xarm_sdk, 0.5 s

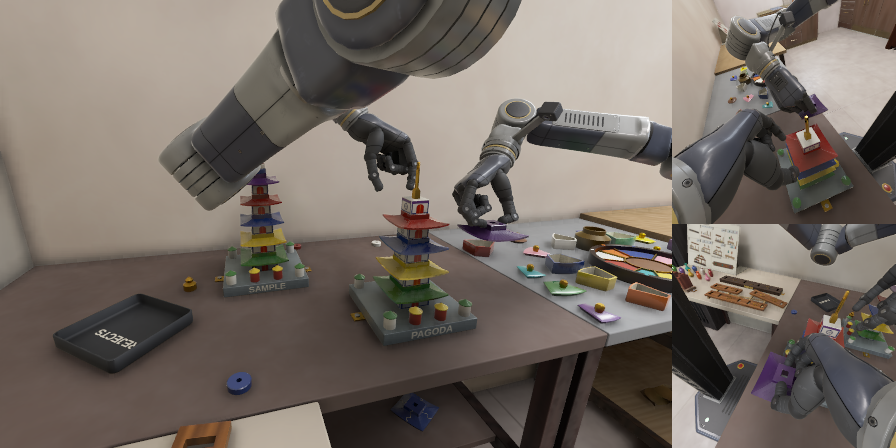R 295 -78 172, -50 0 -87, 1 100 0, 15, tips 17 26 107, 17 66 108, 6 45 63, -10 43 56, -22 42 51. L 404 54 237, -41 1 -91, 2 100 0, 29, tips 15 -16 124, 15 -77 126, 6 -44 71, -10 -40 62, -21 -39 56. Camera -125 319 334, 92 -27 -29, -28 -96 1
right.set_servo_cartesian([294.9, -77.7, 172.4, -179.7, -29.7, 179.1])
right.set_gripper_position(130)
right.move_thumb(16.8, 25.8, 106.7)
right.move_index(17.3, 66.3, 108.0)
right.move_middle(6.3, 44.8, 63.0)
right.move_ring(-9.8, 43.0, 56.2)
right.move_little(-21.8, 42.2, 51.1)
left.set_servo_cartesian([404.4, 54.3, 236.5, -179.9, -24.5, 179.1])
left.set_gripper_position(260)
left.move_thumb(15.2, -16.2, 124.1)
left.move_index(14.9, -76.8, 125.6)
left.move_middle(6.5, -44.2, 70.7)
left.move_ring(-9.7, -40.1, 61.7)
left.move_little(-21.2, -39.5, 55.6)

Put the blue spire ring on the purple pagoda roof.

right.set_servo_cartesian([313.2, -40.6, 281.6, -180.3, -30.2, 180.0])
right.set_gripper_position(0)
right.move_thumb(16.9, 36.7, 101.7)
right.move_index(19.5, 53.0, 101.6)
right.move_ring(-9.9, 43.3, 56.1)
right.move_little(-21.4, 42.2, 51.1)
left.set_servo_cartesian([387.7, 156.0, 180.1, -180.1, -22.9, 171.6])
left.move_thumb(14.9, -15.9, 124.0)
left.move_index(14.8, -77.0, 125.6)
left.move_middle(6.5, -43.3, 73.7)
left.move_ring(-9.7, -40.0, 65.7)
left.move_little(-21.2, -39.4, 58.2)
